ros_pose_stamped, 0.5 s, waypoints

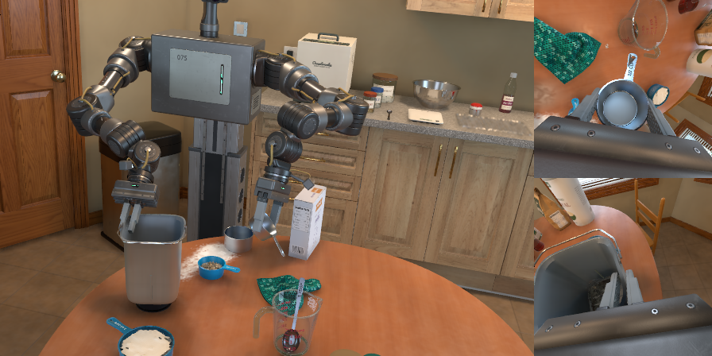R 738 31 205, 78 10 -62, 13 -99 0, 12. L 662 368 232, 43 -7 -90, 86 -27 43, 73. Camera 1870 606 868, -91 -18 -38, -23 97 8
right_pose: {position: {x: 0.7378, y: 0.0308, z: 0.2045}, orientation: {x: -0.897, y: -0.057, z: -0.436, w: 0.029}}
right_gripper: {position: 0.0124}
left_pose: {position: {x: 0.6618, y: 0.3676, z: 0.2317}, orientation: {x: 0.780, y: 0.584, z: 0.154, w: 0.161}}
left_gripper: {position: 0.0725}

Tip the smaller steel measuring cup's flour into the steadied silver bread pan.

right_pose: {position: {x: 0.7374, y: 0.0312, z: 0.2043}, orientation: {x: -0.897, y: -0.061, z: -0.436, w: 0.026}}
right_gripper: {position: 0.0000}
left_pose: {position: {x: 0.6198, y: 0.4795, z: 0.1607}, orientation: {x: 0.773, y: 0.593, z: 0.223, w: -0.023}}
left_gripper: {position: 0.0631}
